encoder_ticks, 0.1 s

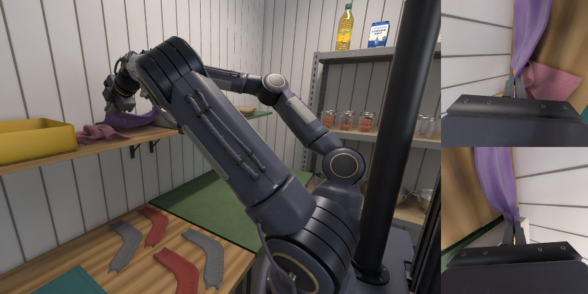R joints -9 49 36 47 -79 58 -45, 753 -86 514, 82 -7 -58, 57 -4 82, 3. L joints -8 43 23 52 -61 48 -56, 754 123 513, 82 0 -57, -57 0 -82, 3. Torso joints 590. Base. Camera 21 505 585, 55 -79 -27, -82 -57 1
1942,2605,2455,2587,1147,2713,1536,3,1952,2535,2305,2634,1351,2594,1416,3,590,0,0,2048

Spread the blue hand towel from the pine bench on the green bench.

1962,2598,2488,2626,1150,2754,1551,3,1963,2517,2311,2678,1375,2620,1419,3,591,0,0,2048
